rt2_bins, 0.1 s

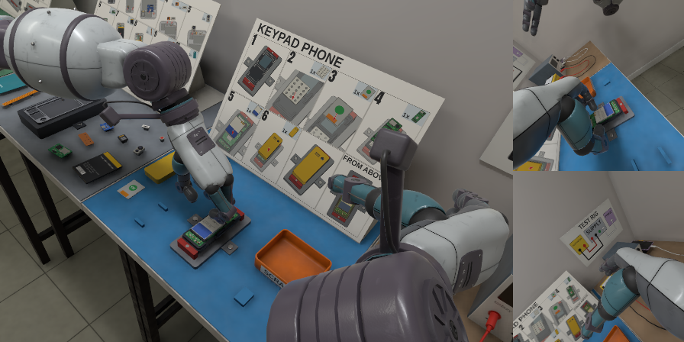R 664 -257 293, 66 60 -46, 63 -77 -11, 119, tips 21 -14 152, 30 130 154, 6 130 155. L 639 34 56, 4 0 -100, -1 100 0, 21, tips 24 -30 133, 25 -87 135, 9 -54 93. Camera 321 -302 586, 59 43 -68, 65 -75 9

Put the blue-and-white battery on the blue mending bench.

0 128 128 128 128 128 128 0 128 128 128 128 128 128 128 128 128 126 124 128 130 130 129 210 128 128 128 128 128 128 128 128 128
